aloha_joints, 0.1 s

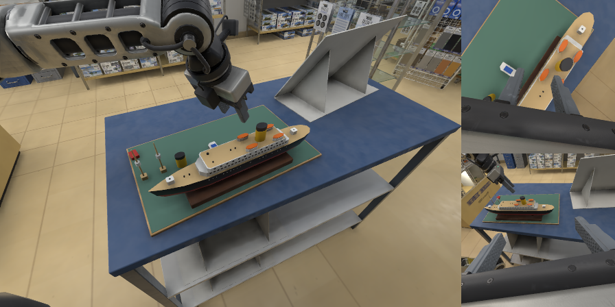R joints -2 58 51 121 -62 88 -29, 339 -323 331, 55 74 -40, 82 -57 8, 110. L joints 96 41 -88 112 -103 74 46, 484 95 188, 41 -21 -89, -44 -90 0, 44. Torso joints 391. Base. Head 13 46. Camera 118 18 445, 68 16 -72, 22 -97 0
[1.683, 0.716, -1.538, 1.947, -1.790, 1.299, 0.811, 0.40, -0.029, 1.006, 0.895, 2.120, -1.086, 1.532, -0.499, 1.00, 0.391, 0.000, 0.000, 0.000, 0.226, 0.804]

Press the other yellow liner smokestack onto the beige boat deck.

[1.704, 0.750, -1.573, 1.990, -1.825, 1.340, 0.975, 0.40, -0.027, 1.009, 0.895, 2.120, -1.085, 1.531, -0.497, 1.00, 0.391, 0.000, 0.000, 0.000, 0.226, 0.804]
